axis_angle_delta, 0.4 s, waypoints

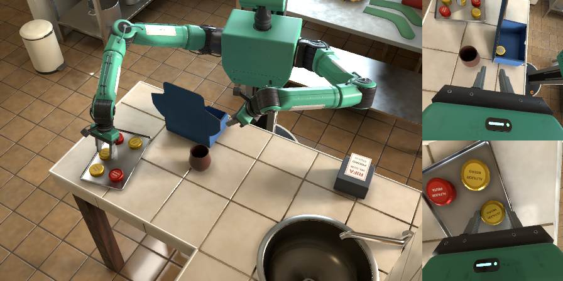R 710 -496 28, 23 -7 -97, -24 -97 1, 57. L 582 1 225, -14 -63 -77, -97 23 -1, 30. Base. Camera 1676 276 1404, -62 -20 -75, -28 96 -2

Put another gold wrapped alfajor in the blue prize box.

right position: 0.0 0.0 1.6; rotation: 0.90 0.44 -0.03 0.1; gripper: 4.7
left position: 0.1 0.0 0.0
base: 0.0 0.0 0.0
